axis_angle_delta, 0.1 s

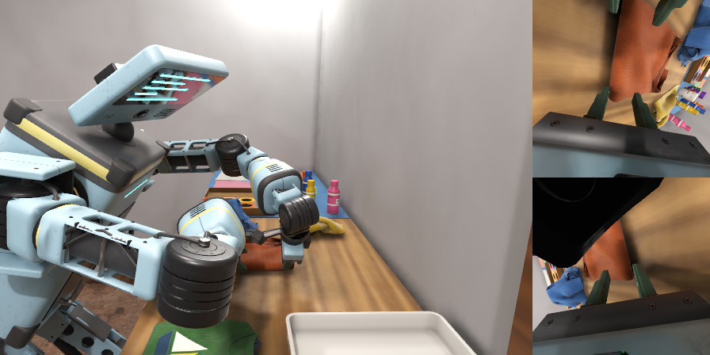R 429 36 43, 32 58 -75, -1 -79 -62, 41. L 545 47 43, -5 62 -79, 0 79 62, 41. Base. Camera 451 -828 455, 4 97 -22, 100 -4 2

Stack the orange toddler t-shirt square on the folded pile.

right position: 0.0 0.0 -0.4
left position: 0.1 0.0 -0.5
base: 0.0 0.0 0.0
